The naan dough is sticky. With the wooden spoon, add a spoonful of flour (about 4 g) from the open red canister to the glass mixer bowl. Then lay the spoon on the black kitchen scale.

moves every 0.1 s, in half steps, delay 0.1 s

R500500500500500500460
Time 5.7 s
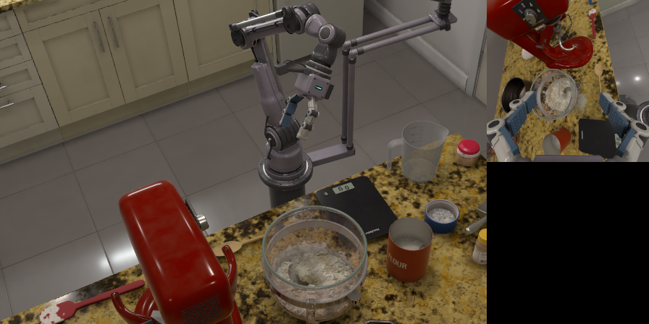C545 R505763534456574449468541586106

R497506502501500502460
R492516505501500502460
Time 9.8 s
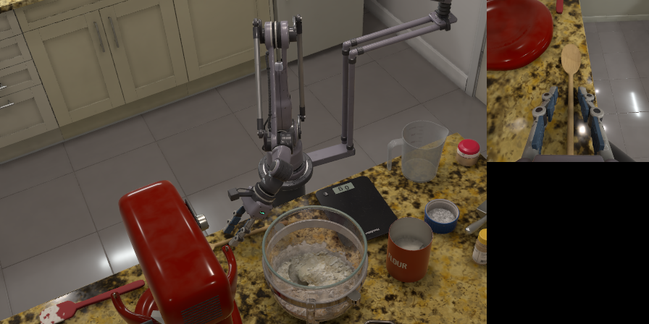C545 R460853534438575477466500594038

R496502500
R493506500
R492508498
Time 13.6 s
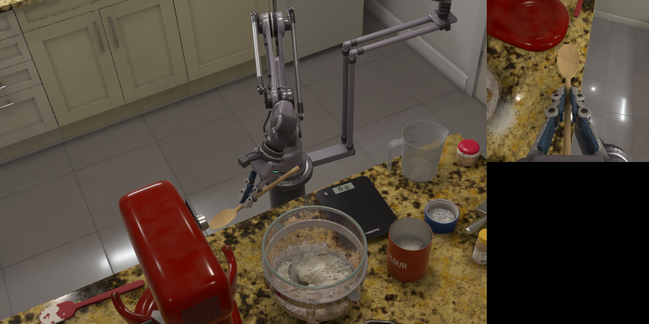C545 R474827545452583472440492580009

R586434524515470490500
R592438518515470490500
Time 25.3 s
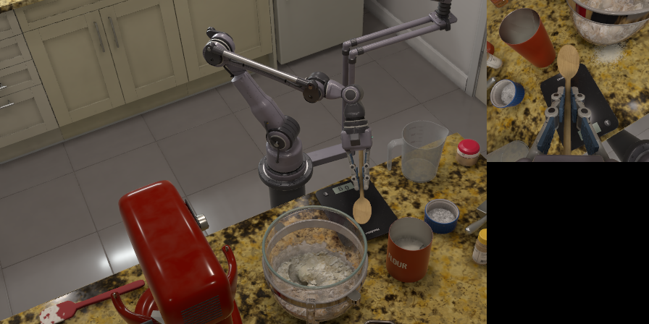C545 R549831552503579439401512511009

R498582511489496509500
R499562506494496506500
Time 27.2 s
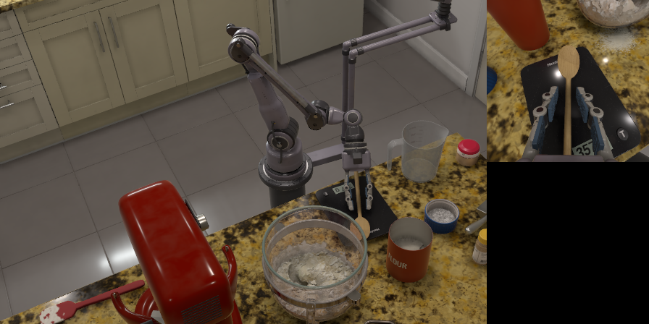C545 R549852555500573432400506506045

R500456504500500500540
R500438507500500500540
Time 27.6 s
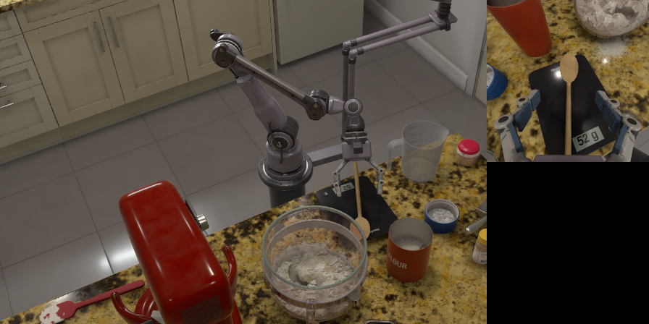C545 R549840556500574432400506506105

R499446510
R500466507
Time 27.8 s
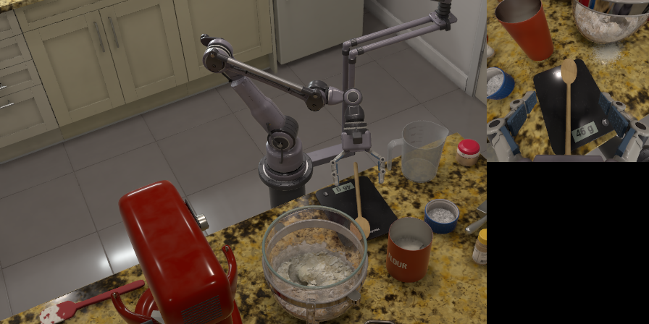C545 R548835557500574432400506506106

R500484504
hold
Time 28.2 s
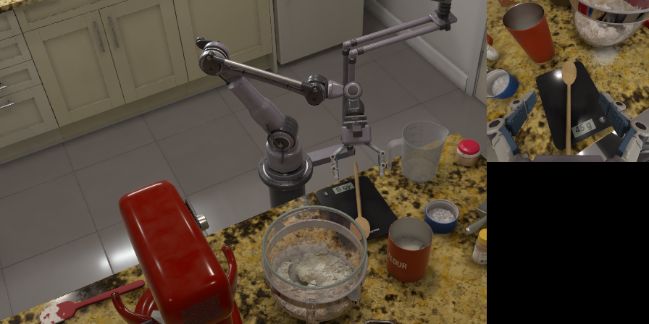C545 R549832558500574432400506506105

hold
hold
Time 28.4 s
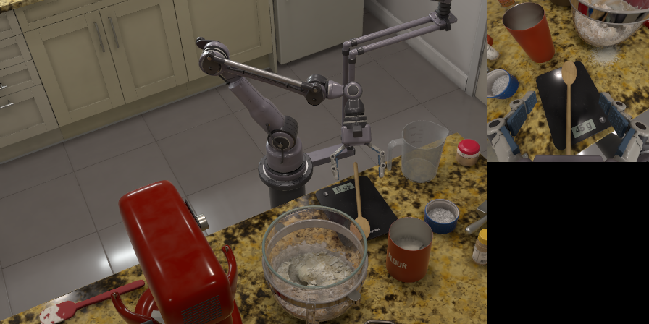C545 R549832558500573432400506506105

hold
hold
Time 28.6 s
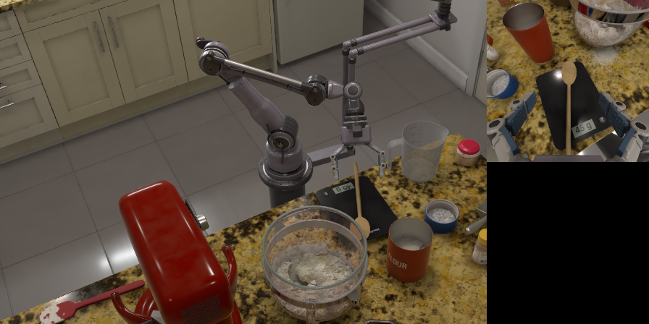C545 R549832558500573432400506506106

hold
hold
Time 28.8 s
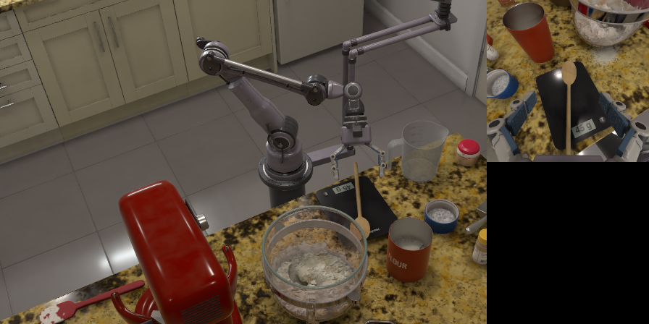C545 R549832558500573432400506506106

done
